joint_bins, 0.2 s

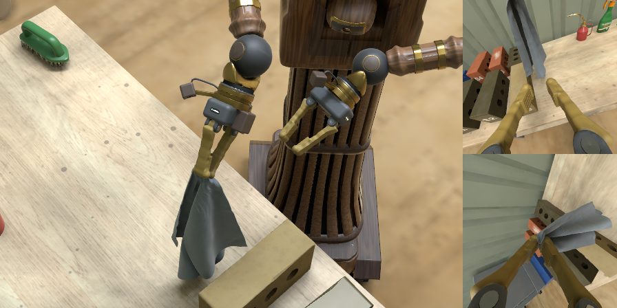R joints 147 8 12 75 -58 -39 -17, 676 -304 388, 69 -33 -65, -49 45 -75, 2. L joints 110 14 76 102 -134 -35 72, 522 -144 274, 57 -69 -45, -77 -64 0, 25. Torso joints 461. Camera 1375 -229 1422, -58 -2 -82, -5 100 1

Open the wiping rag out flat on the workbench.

133 126 128 128 140 116 146 0 118 130 132 135 108 121 136 67 128
